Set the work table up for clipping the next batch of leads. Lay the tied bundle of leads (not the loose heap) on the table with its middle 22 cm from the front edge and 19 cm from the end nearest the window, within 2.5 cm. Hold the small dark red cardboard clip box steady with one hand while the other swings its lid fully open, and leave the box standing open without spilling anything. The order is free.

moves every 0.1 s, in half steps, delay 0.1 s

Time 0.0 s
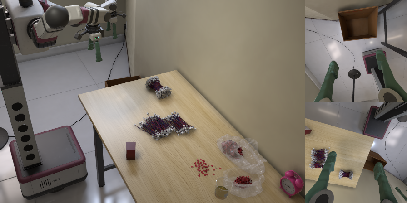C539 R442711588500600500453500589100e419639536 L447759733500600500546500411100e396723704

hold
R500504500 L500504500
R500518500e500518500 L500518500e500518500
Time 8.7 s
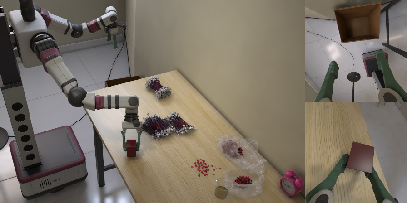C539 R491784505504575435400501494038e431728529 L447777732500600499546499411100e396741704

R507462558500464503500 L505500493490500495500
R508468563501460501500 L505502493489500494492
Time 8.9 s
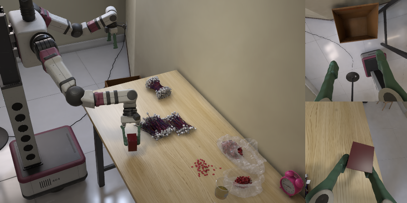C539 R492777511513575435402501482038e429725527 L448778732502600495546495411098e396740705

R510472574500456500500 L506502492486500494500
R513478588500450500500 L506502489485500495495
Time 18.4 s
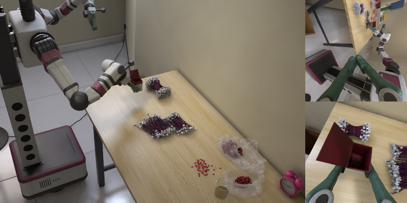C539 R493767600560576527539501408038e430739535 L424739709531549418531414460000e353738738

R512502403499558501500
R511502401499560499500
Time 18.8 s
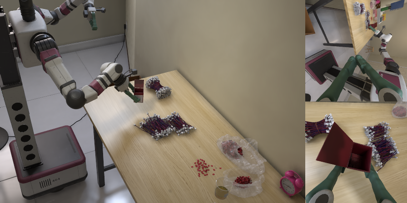C539 R496767579565576498496501400038e429731529 L424739709531549418531414460000e353738738

R506504403499558501500
R503504402499560501500
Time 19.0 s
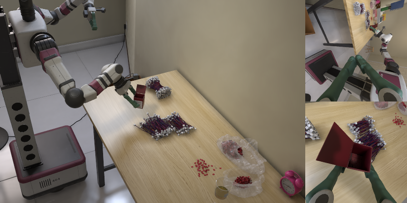C539 R497768568563576484475501403038e428728527 L424739709531549418531414460000e353738738

R499506398500560500500
R494508392500558500500
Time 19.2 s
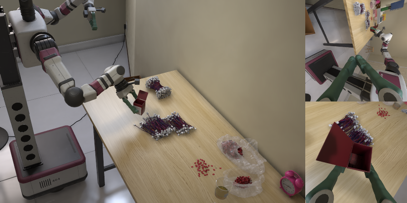C539 R497768557558576470454501411038e428726527 L425739709531549418531414460000e353738738

R489510389499558501500
R487510390499558501500
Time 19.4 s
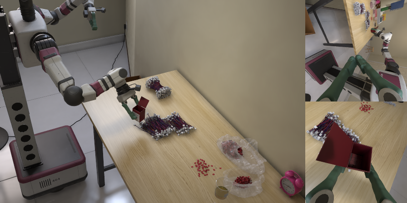C539 R497769549552576461439501420038e428723525 L425739709531549418531414460000e353738738

R487514393500556500500
R486520402500554500500
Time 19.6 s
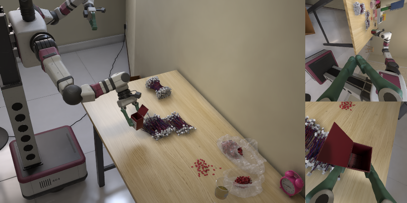C539 R495770536542576450423500436038e427721524 L424739709531549418531414460000e353738738

R487524417499548501500
R491530433497540500500
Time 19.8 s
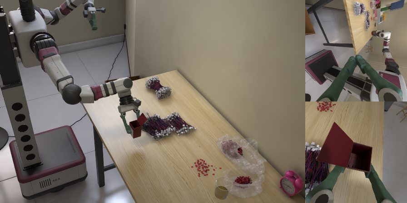C539 R494772525531576443411501453038e427721524 L425739709531549418531414460000e353738738

R492536443499538499500
R494538449500534500500
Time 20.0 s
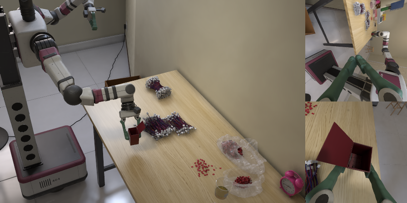C539 R492775514518576437404500473038e428723525 L424739709531549418531414460000e353738738

R495538459500528500500
R496536471500520500500
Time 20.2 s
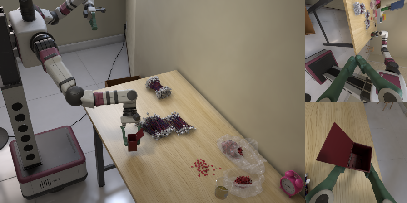C539 R492778510511576435401500484038e430726528 L425739709531549418531414460000e353738738

R498532486500510500500
R499526499
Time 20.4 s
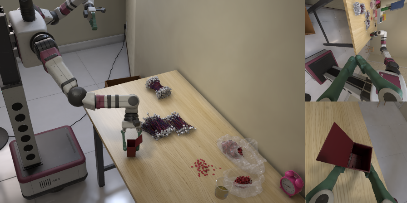C539 R491784505503576435400500495038e431728530 L425739709531549418531414460000e353738738

R499514501
hold
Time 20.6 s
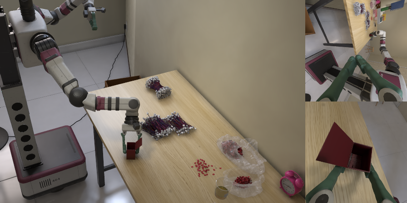C539 R491787504502576435400500497038e432730531 L425739709531549418531414460000e353738738

hold
hold
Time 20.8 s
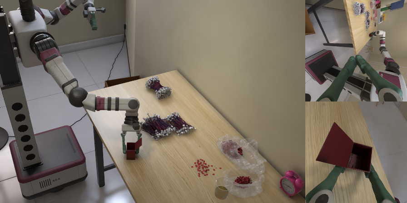C539 R491787504502576435400500497038e432730531 L424739709531549418531414460000e353738738

R500502500500500500516
hold
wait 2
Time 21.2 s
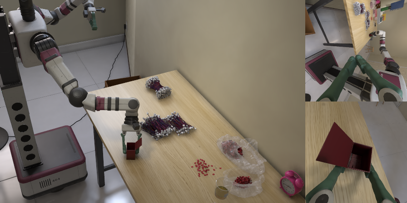C539 R491787504503576434400500497038e432730531 L424739709531549418531414460000e353738738

hold
hold
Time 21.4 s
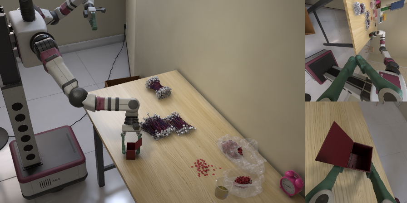C539 R491787504502576435400500497051e432730531 L425739709531549418531414460000e353739738

hold
hold
R501494510
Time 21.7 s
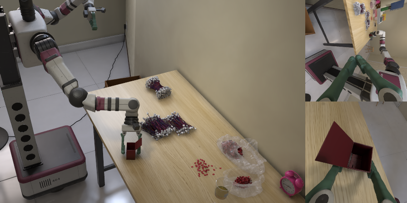C539 R491787504502576435400500497054e432730531 L425739709531549418531414460000e353738738

R500482524
R498464537500500500506
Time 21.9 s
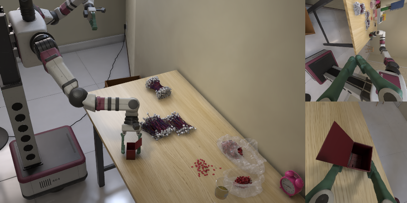C539 R491787505502576435400500497054e432730531 L425739709531549418531414460000e353738738

R496450547
R498438548500500500510
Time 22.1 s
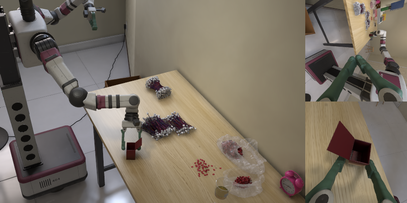C539 R491783509503576435400500496054e432729531 L425739708531549418531414460000e353738738

R499428544
R498434534501502501508
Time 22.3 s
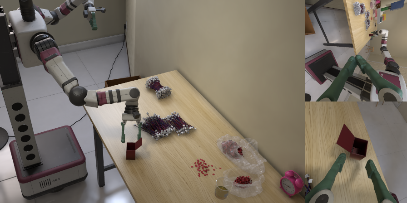C539 R490776514503575434400501496058e432727530 L424739709531549418531414460000e353738738

R499452523
R499470514
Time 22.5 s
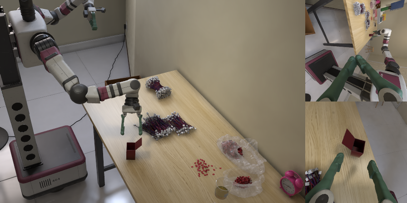C539 R490769518503576435400500496066e434724530 L424739709531549418531414460000e353738738

R500488506500500500500
hold
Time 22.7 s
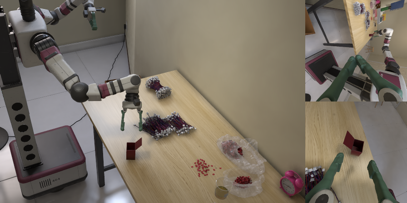C539 R490765520502576435400500497066e435722530 L424739709531549418531414460000e353738738

hold
R512510522507496499500
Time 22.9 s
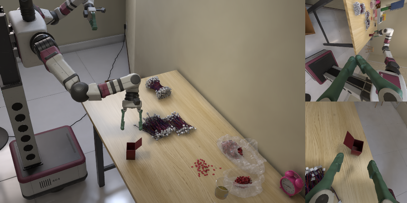C539 R490765520502576435400500497066e435722530 L424739709531549418531414460000e353738738

R525520548516492499503
R536530575523486498503
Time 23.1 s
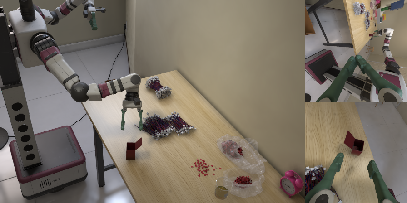C539 R490765521503576435400500496066e435723531 L424739709531549418531414460000e353738738

R545534597530482497500
R548532613533480495500
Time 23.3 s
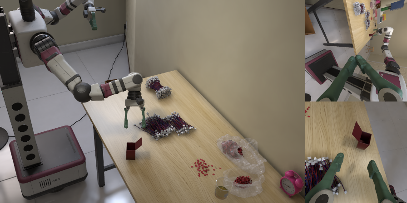C539 R495769530507582443400502491066e438726534 L424739708531549418531414460000e353738738

R547526617533478495503 L500500500
R544518620530476494500
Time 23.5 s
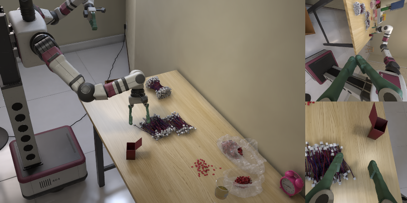C539 R500773542512588455401505484069e441729539 L425739709531549418531414460000e353738738

R542512621529476493500
R539506624527478494500
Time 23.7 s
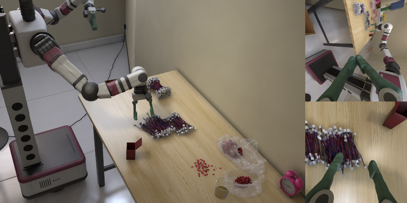C539 R505775555517593466403509476069e444732545 L425739709531549418531414460000e353739738

R535500625527478494500
R529494625527478494503
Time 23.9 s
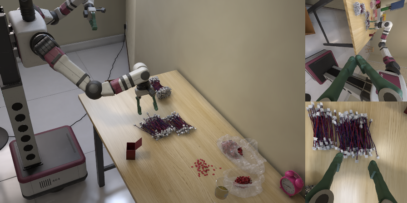C539 R510776569521595478406514469070e447734552 L425739708531549418531414460000e353739738

R524488624526476493500
R521482624526476493500
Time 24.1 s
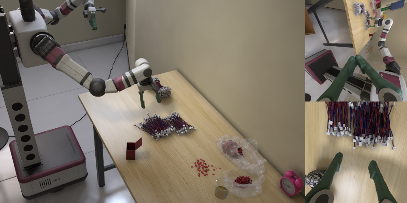C539 R513775583525596489409519463073e450735558 L425739709531549418531414460000e353739738

R516476625523478493500
R511474619522478494500
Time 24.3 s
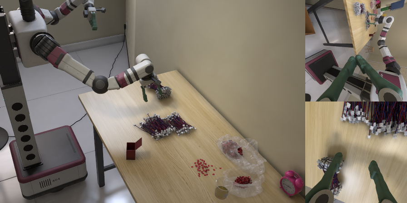C539 R516773596528596501413525457073e452735565 L425739709531549418531414460000e353739738

R506472611520480493500
R503476584516484494500
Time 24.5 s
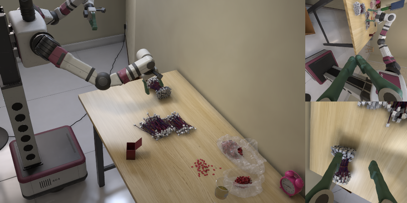C539 R517770610529595510418531452073e454735572 L425739709531549418531414460000e353739738

R501484555510490496500 L499500499
R500492527506494497500
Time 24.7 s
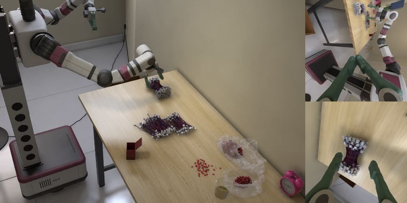C539 R518768620531593518422536449073e454735576 L425739709531549418531414460000e353739738

R500498506503498500500
hold
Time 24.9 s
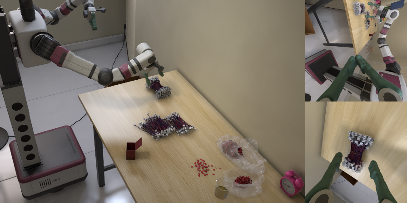C539 R518767623531593521423537448073e455734578 L424739709531549418531414460000e353739738

hold
R500500500
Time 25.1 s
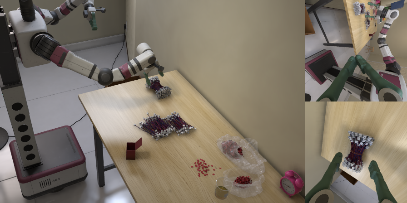C539 R518767623531593521423537448073e455734578 L424739708531549418531414460000e353739738

hold
R503512503
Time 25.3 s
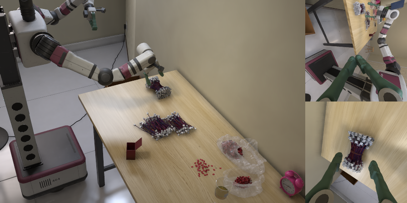C539 R518767623531593521423537448073e455734578 L425739708531549418531414460000e353739738

R510536508500502500500
R516554512500504500500
